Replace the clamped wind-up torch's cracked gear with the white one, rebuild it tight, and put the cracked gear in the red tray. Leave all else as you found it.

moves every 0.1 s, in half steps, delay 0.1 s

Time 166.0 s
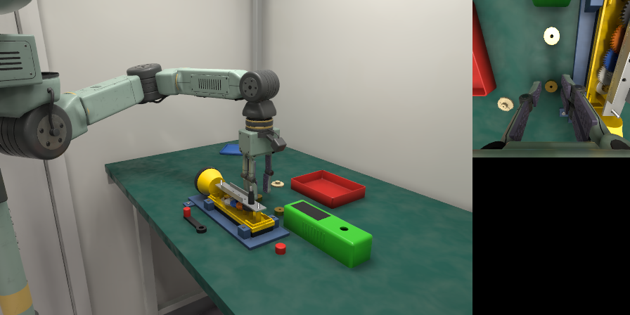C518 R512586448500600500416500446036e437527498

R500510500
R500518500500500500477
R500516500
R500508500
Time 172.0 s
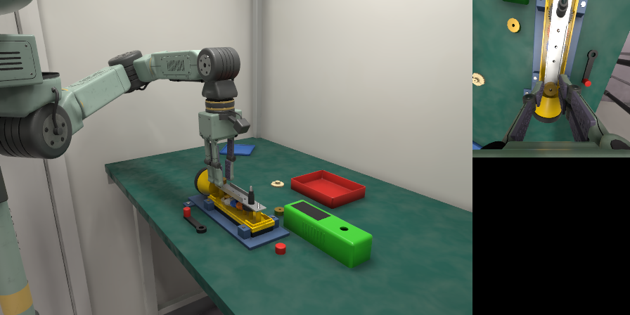C518 R491573438500600500423500436026e425519501

R491500527
R471500542
R469500532
R481500507
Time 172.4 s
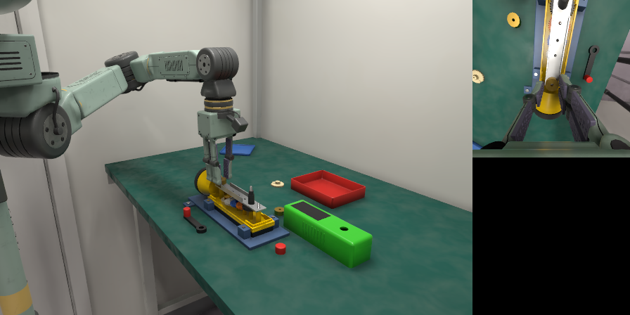C518 R488573442500600499423500436026e422520502

R505500485
R523500476
R520500481
hold
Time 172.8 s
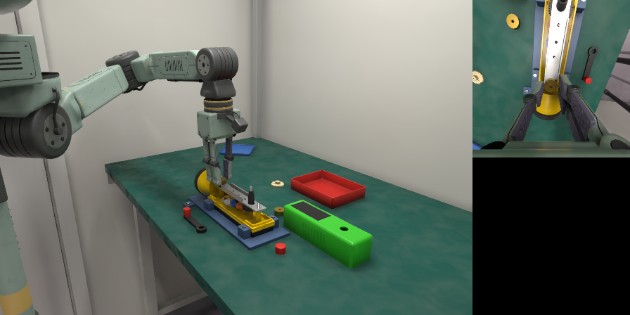C518 R490573439500600500423500436026e423519502

hold
R500500500
R502500496
R503500488
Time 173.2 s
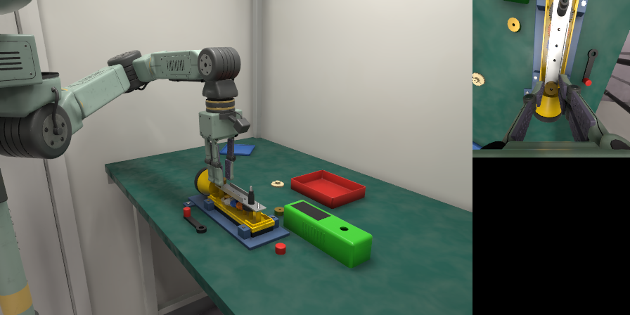C518 R490573439500600500423500436026e424519501

R507500481
R511500490
R510500507
R491500529
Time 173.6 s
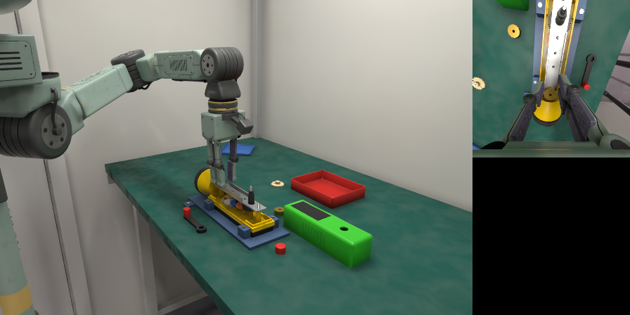C518 R492573437500600500423500436026e427518500

R470500543
R469500532
R482500505
R509500473
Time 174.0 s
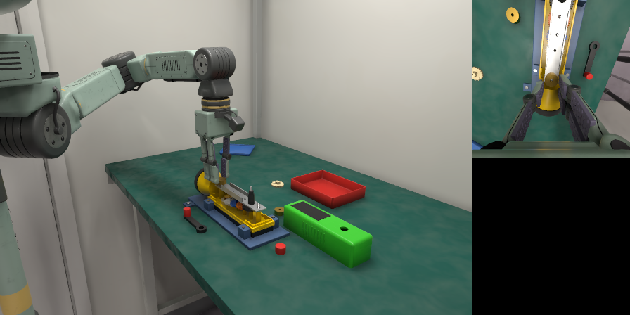C518 R487573443500600499423500436026e420519503

R529500458
R531500468
R518500495
R492500530
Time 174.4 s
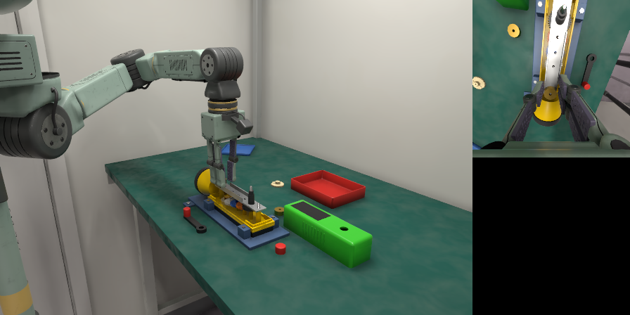C518 R492573437500600500423500436026e427518500

R470500543
R469500532
R482500505
R509500473
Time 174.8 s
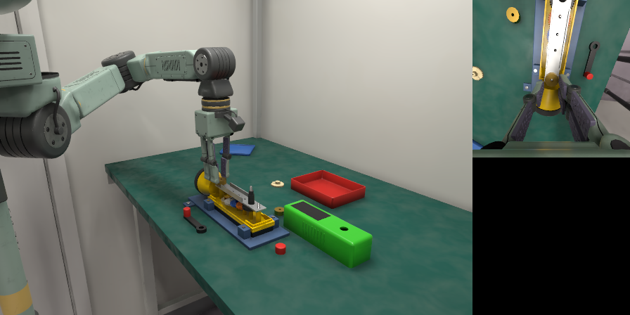C518 R487573443500600499423500436026e420519503

R530500457
R531500468
R518500495
R491500529
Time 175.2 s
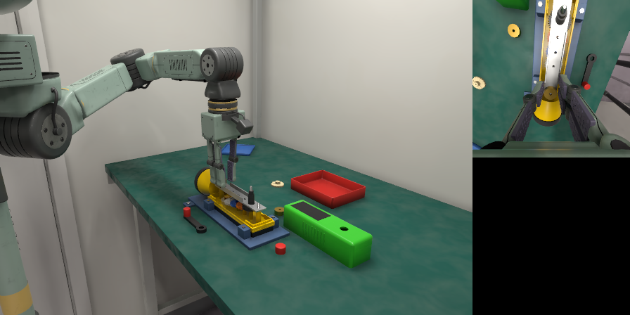C518 R492573437500600500423500436026e427518500

R470500543
R470500530e460512514
R481500507
R505500485
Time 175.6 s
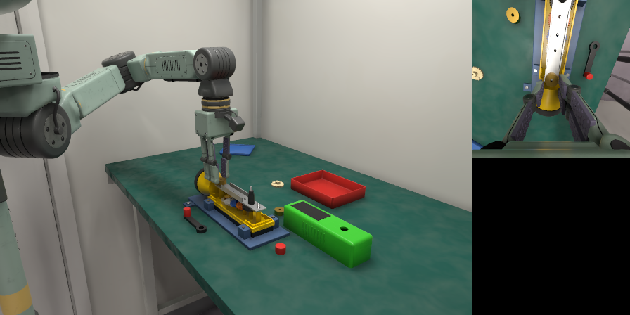C518 R487573443500600499423500436026e420519503

R522500477502492501503
R521500484502454501500
R512502494500412500500
R505502504498390499500
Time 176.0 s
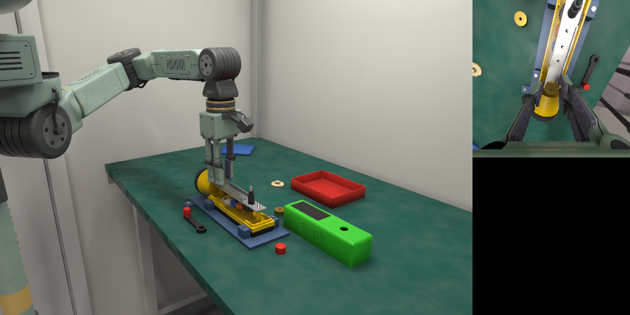C518 R490573439500600501438500421029e424517501

R502500505498392499493
R500500504500434500500
hold
R500500500
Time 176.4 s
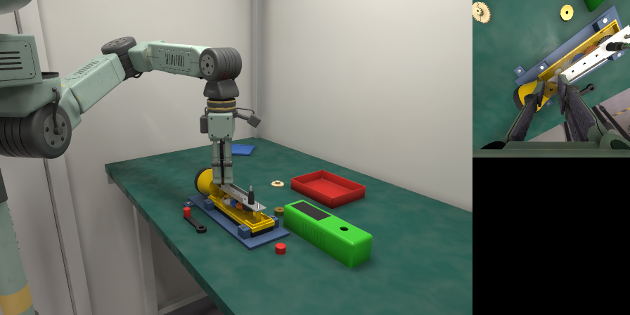C518 R491573440500600500494500400024e422510499

R500500500500502500497
hold
hold
R501500498500526500500
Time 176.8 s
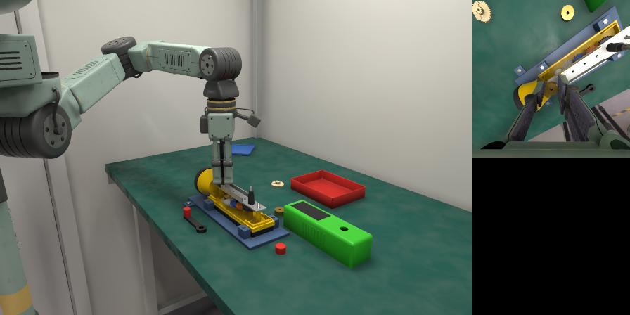C518 R491573440500600500494500400023e422510499

R501500498500546500500
R501500498500538500500
hold
hold
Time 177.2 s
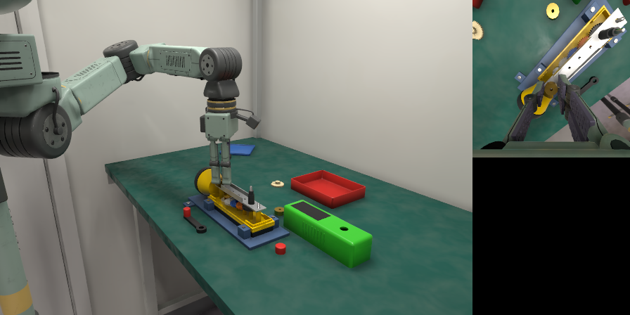C518 R491573440500600500472500404024e423512500

hold
R500500500500500500490
hold
hold
hold
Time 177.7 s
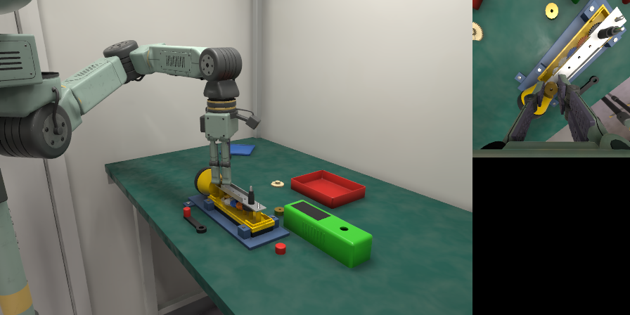C518 R491573440500600500472500404023e423512500

hold
hold
R498500499500526500500
R497500496500574500500
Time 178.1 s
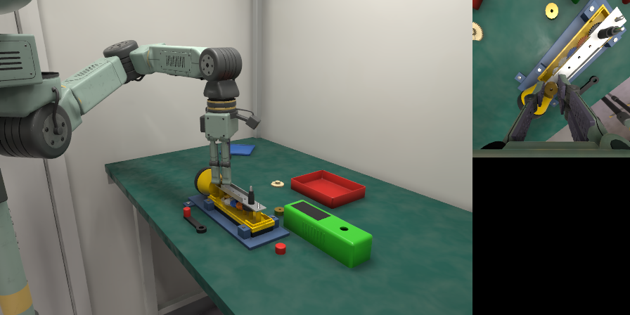C518 R491573440500600500467500406023e423513500

R495500496500610500500
R495500496500622500500
R497500496500596500510
R499500497500550500507
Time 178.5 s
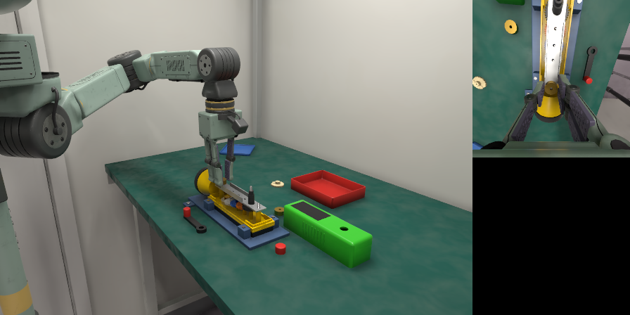C518 R490573439500600500414500449023e424519501

R501500498500514500500
R500500500
hold
hold
hold
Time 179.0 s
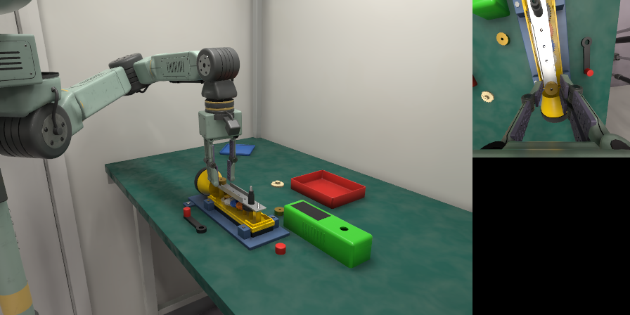C518 R490573439501600500408501460031e425521501

R500474500e504496497
R503450499500500500505
R516446494
R535466488500498500500
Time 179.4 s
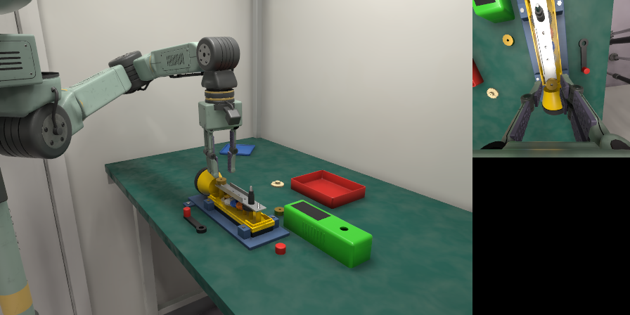C518 R490567439501600500408501460034e425519501

R559500484499492502500
R577532479500488500500
R587550475500486500500
R588556474500484500500
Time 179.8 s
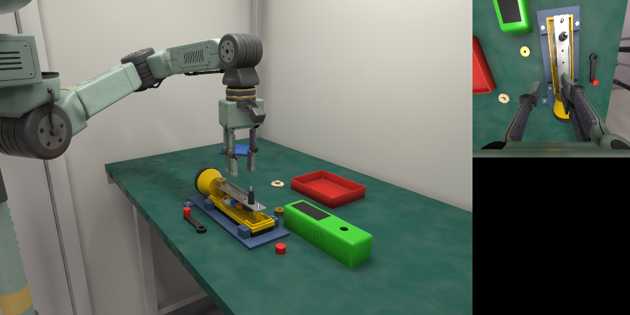C518 R503568435500600500411500455036e435517497

R585562476501486498500
R577564477501490498500
R557558483501494498500
R537548489
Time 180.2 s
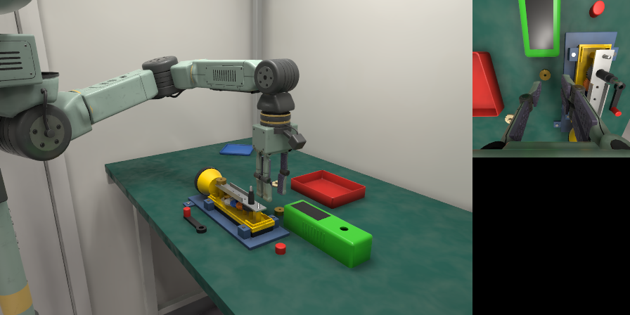C518 R520581430499600500415499447036e450522489

R515528496499498497500
R504510500
hold
R500500500
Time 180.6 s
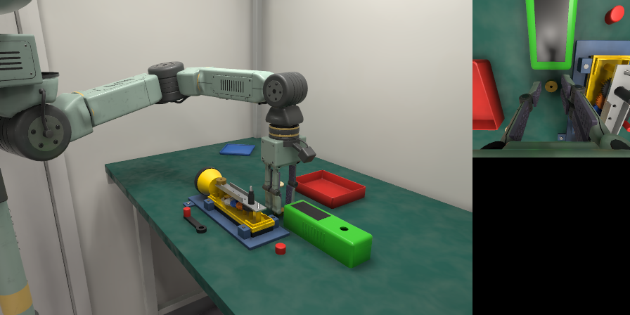C518 R523586429500600500416500446036e454525487

R500502500
R500516500
R500528500500500500478
R500526500
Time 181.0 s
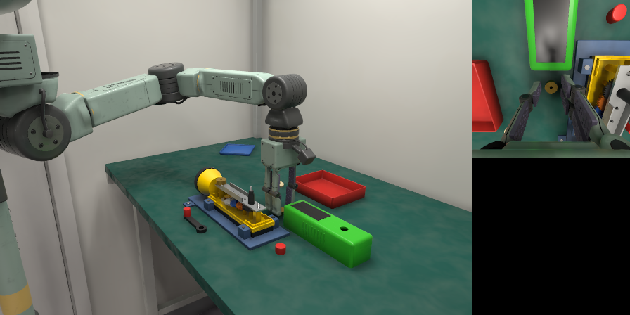C518 R523588429500600500416500446036e454526487

R500514500
hold
R500500500
hold
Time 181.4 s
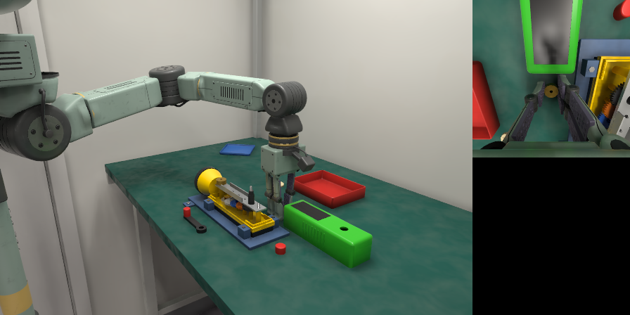C518 R523590429500600500416500446022e454528487

hold
hold
hold
R500474500
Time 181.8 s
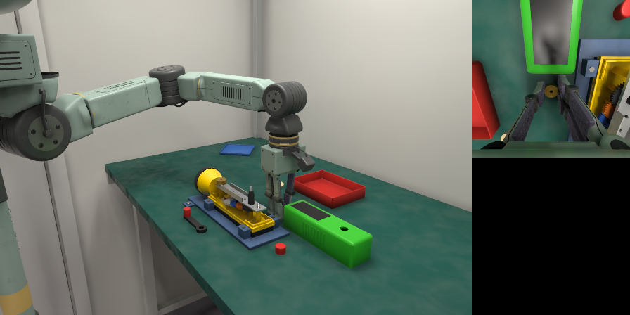C518 R523590429500600500416500446022e454528487

R497444496
R491418487500498500500
R484412474500492500500
R472414456500476500500
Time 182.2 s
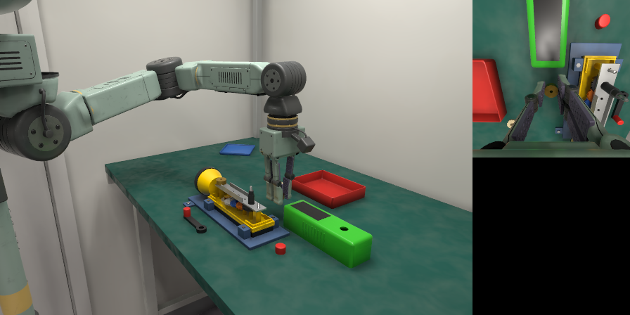C518 R522578427500600500417500445022e453522487

R464426441500460500500
R459442429500452500500
R458462431499452502500
R464496445499466502500
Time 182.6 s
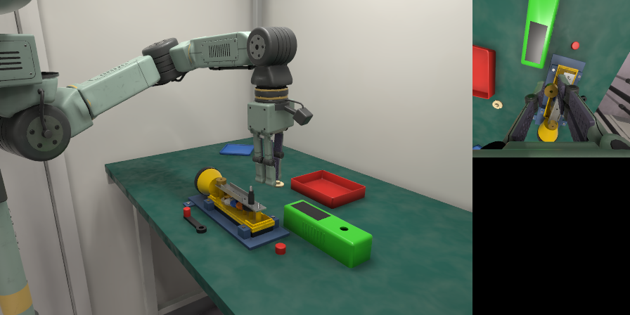C518 R515564415501600500435501424022e454512483

R476528462499482502500
R491548482
R497548496
R500530500
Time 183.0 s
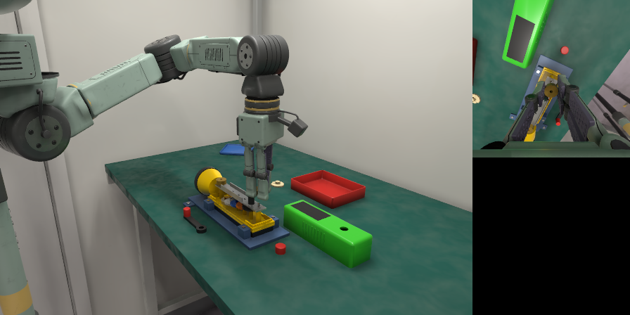C518 R510569408500600500445500416022e456510480

hold
hold
hold
R500510500
R500520500500508500500
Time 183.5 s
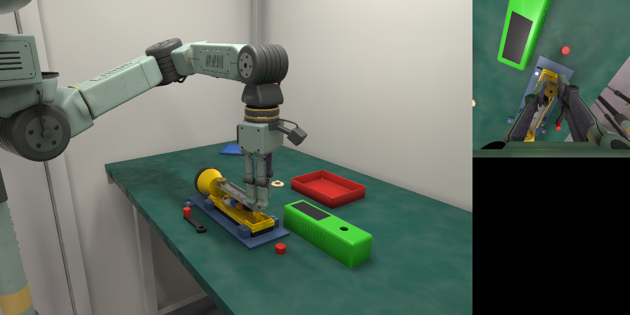C518 R510572408500600500445500417022e456512481

R498518499500546500500
R497506496500582500510
R500500487501566498504
R502500481e516514490
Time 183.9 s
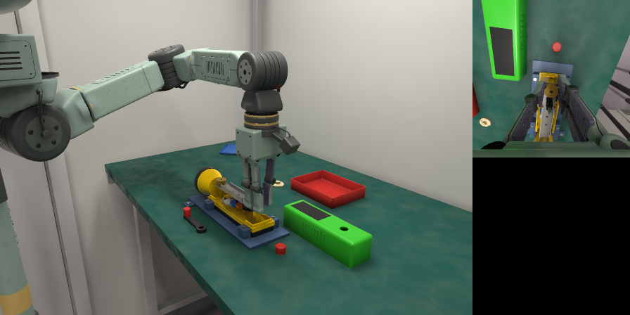C518 R510575408500600500418500442024e457515481

R510498489500504500500e513510491
R511498505e503504499
R493500532
R474502550
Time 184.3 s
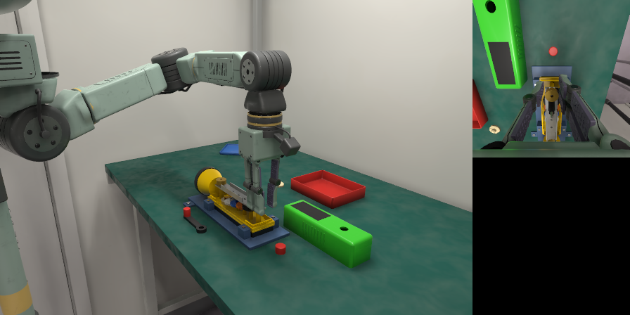C518 R511574406500600500415500447027e459517480

R472502540
R482500509
R507500472
R526500450
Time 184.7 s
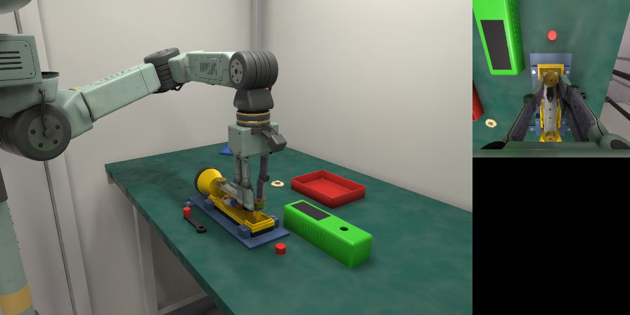C518 R507575412500600500416500446026e453517485

R529500463
R517500493
R494500531
R474500550
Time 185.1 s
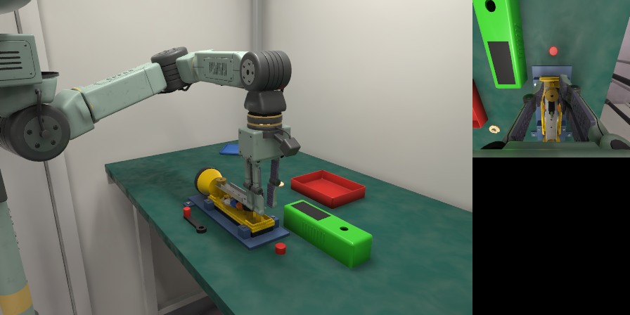C518 R511575406500600500416500446027e459517480

R472500540
R482500509
R505500471
R526500450
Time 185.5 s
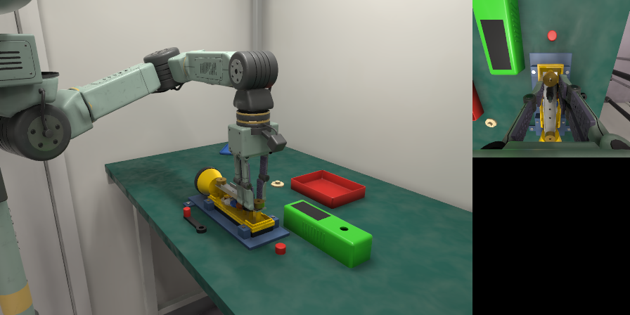C518 R507575412500600500416500446026e453517485

R530500461
R518500491
R494500531
R474500550
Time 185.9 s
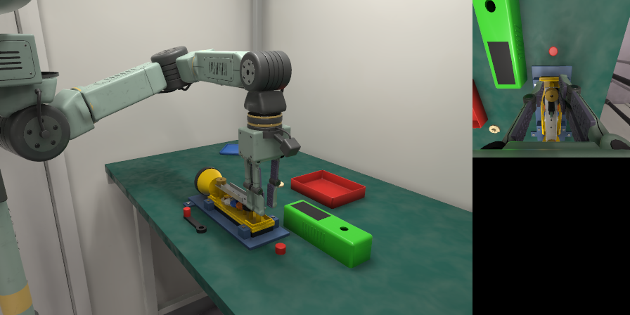C518 R511575407500600500416500446027e458517481

R472500540
R482500509
R505500471
R526500450
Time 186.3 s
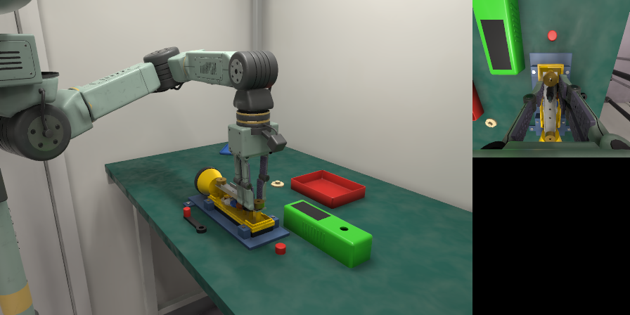C518 R507575412500600500416500446026e453517485

R530500461
R517500493
R494498531
R474500550
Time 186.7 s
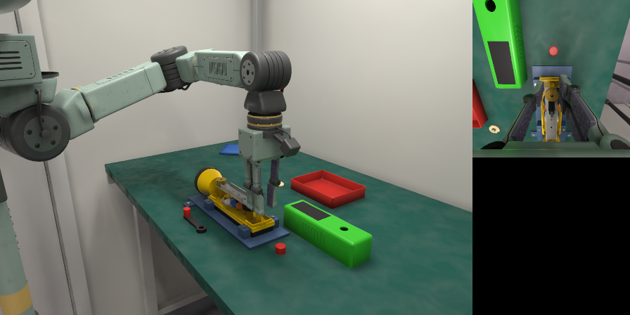C518 R511575406500600500416500446027e459516480

R472500540
R483500507
R508500470
R526500450
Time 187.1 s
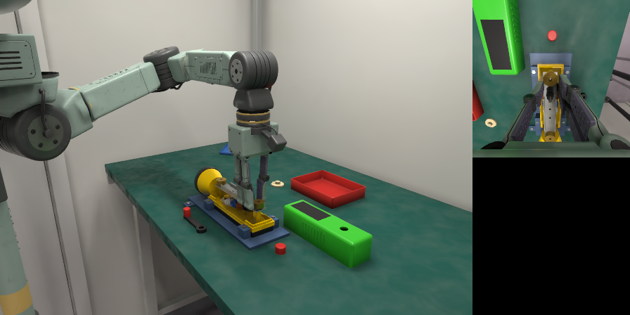C518 R507575412500600500416500446026e453516485

R528500465
R517500493
R494500531
R474500550
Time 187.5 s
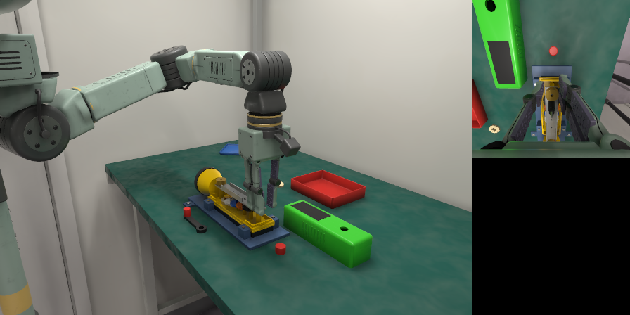C518 R511575406500600500416500446027e459516480

R472500540
R481500511e488506512
R505500480
R522500468
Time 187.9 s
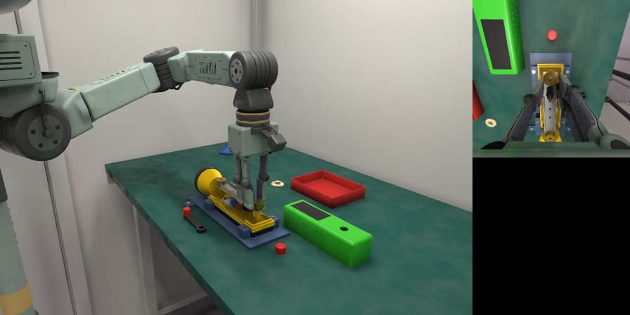C518 R507575412500600500416500446026e453517485

R521500475
hold
hold
hold
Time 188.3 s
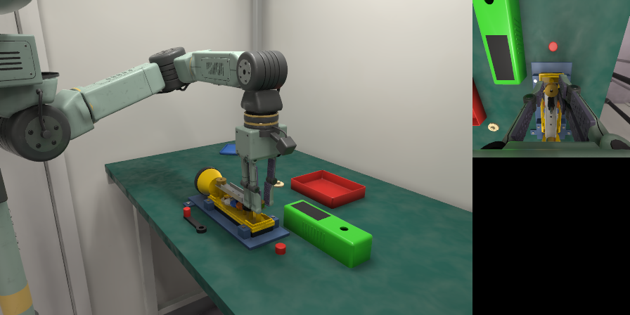C518 R510575408500600500416500446026e457517481

R501500489
R503500479
R509500486
R509500504
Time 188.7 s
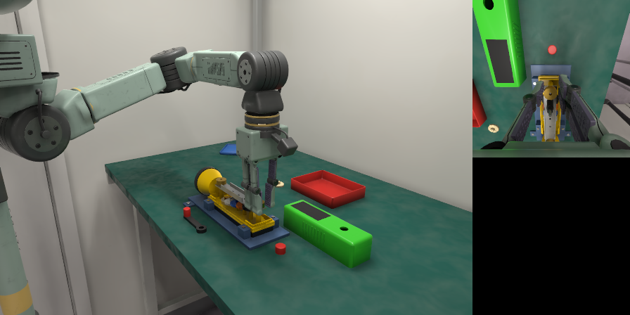C518 R511575405500600500416500446026e459517480

R495500533
R474500550
R472500540
R482500509
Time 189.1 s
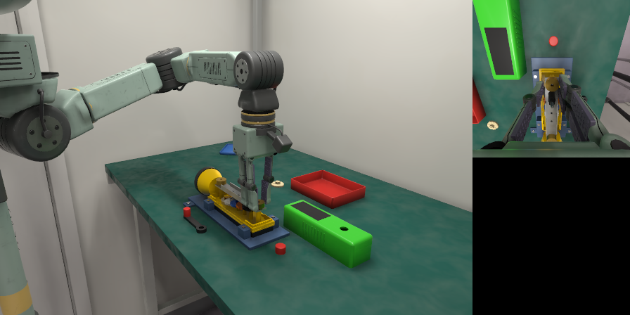C518 R508575412500600499416500446026e455517483

R508500470
R526500450
R529500463
R516500494
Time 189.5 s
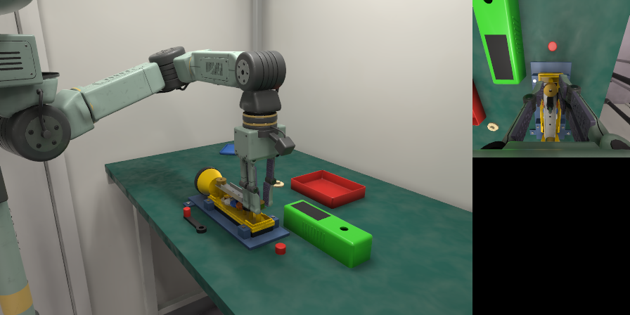C518 R510575406500600500416500446026e457516481

R494500531
R474500550
R472500540
R481500511
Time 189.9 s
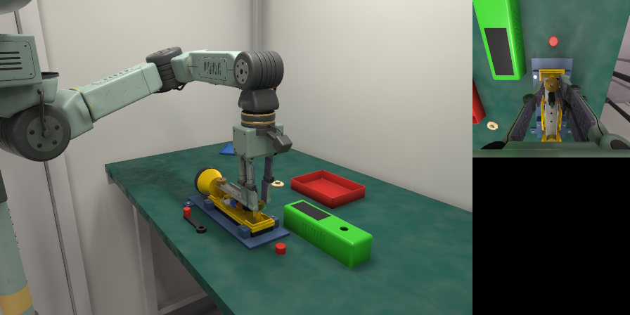C518 R508575411500600499416500446026e455517483

R504500482
R524500469502494501504
R523500476500454500500
R512500493500412500500
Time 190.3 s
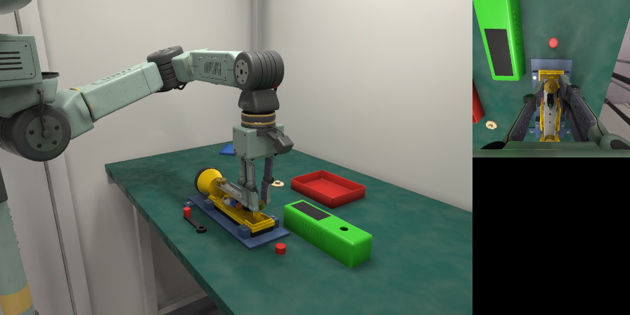C518 R510575408500600500419500442028e456516483

R505498504500390500500
R502500505498392499492
R500500504500432500500
R499500502500476500500
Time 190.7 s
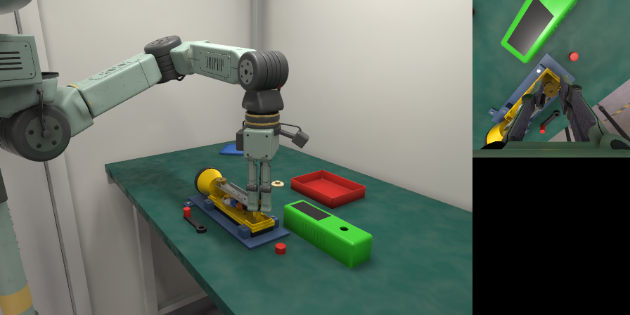C518 R511575409500600500478500402027e456510480

hold
hold
R500500500500502500497
hold
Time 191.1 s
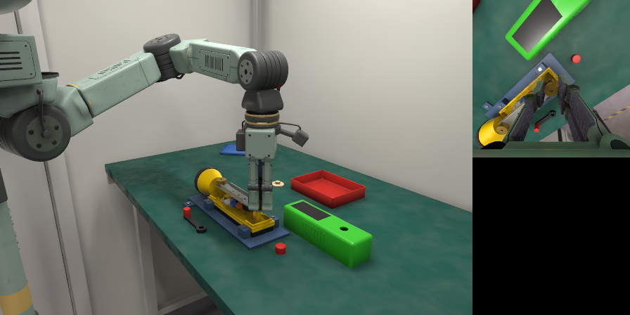C518 R511575409500600500483500402024e455509480

hold
R501500498500526500500
R499500497500548500500
R499500497500538500500
hold
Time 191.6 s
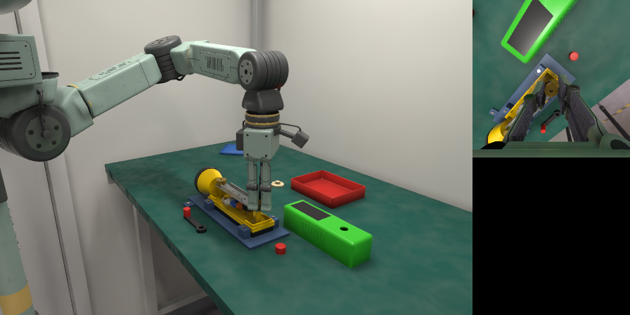C518 R511575409500600500466500406025e456511480

hold
R500500500500500500490
hold
hold
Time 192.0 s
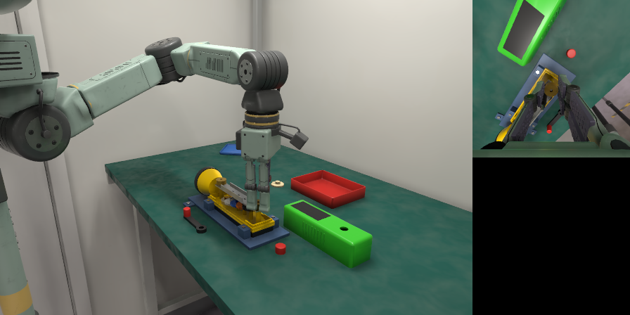C518 R510575409500600500460500408024e456511480

hold
R500500500500508500500
R499500497500550500500
R497500496500594500500
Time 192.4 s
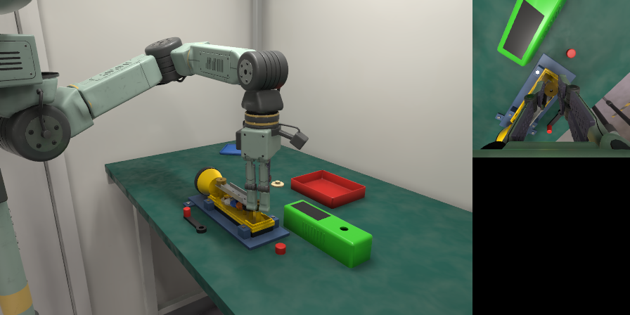C518 R510575409500600500459500409024e456511480

R495500496500618500500
R495500496500612500510
R497500496500572500508e507528503
R499500497500528500500
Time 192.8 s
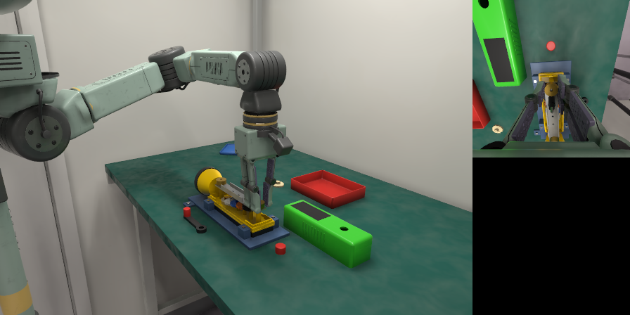C518 R510575408500600500408501460024e457517481

R500500500
hold
hold
R500476500
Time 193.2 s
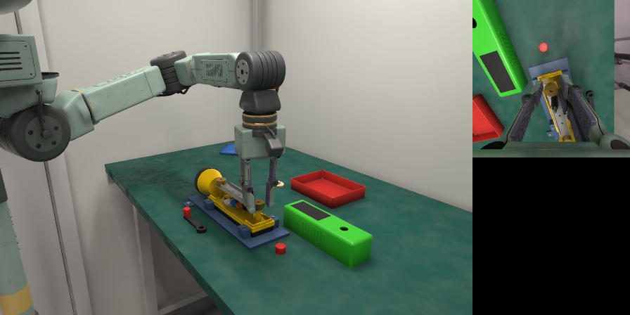C518 R510575408501600500404501471030e458519482

R500450500500500500540
R505440498
R514446498
R538476494499494502500
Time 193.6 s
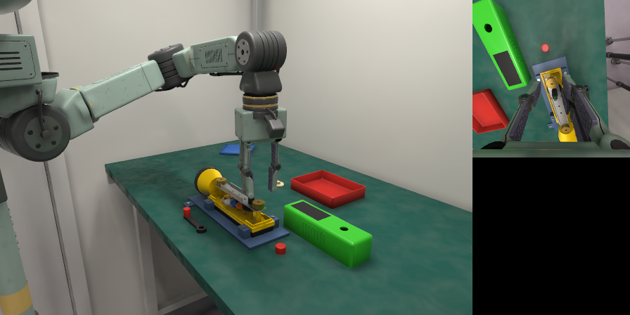C518 R510565407501600500404501471041e457515481

R562506490499486502500
R582528486500476500500
R589536485501470498500
R593540482501470498500
